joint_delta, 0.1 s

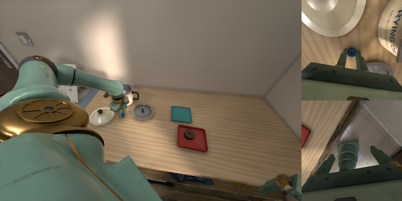R joints 104 41 -103 122 -117 96 -130, 382 -152 189, 0 0 -100, 0 -100 0, 110. L joints 68 92 -99 99 102 -63 129, 298 546 19, -1 0 -100, 97 23 -1, 26. Torso joints 384. Base. Head 48 42. Camera 107 62 577, 50 55 -67, 74 -67 0

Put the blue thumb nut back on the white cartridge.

L505509509510507482505488 B500500500 E499500
